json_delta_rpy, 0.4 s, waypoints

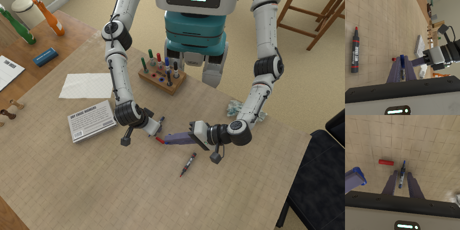R 565 -73 886, -24 10 -96, -37 -93 0, 32. L 624 11 942, 11 -86 -51, -8 -51 85, 13. Camera 815 112 1598, -41 -16 -90, -23 97 -7

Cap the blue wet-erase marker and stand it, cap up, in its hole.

{"right": {"position": {"x": -0.8, "y": 0.5, "z": -2.0}, "rotation": {"roll": 0.1, "pitch": 0.0, "yaw": 0.0}, "grip": 0.00}, "left": {"position": {"x": 0.7, "y": 0.3, "z": -0.4}, "grip": 0.00}}
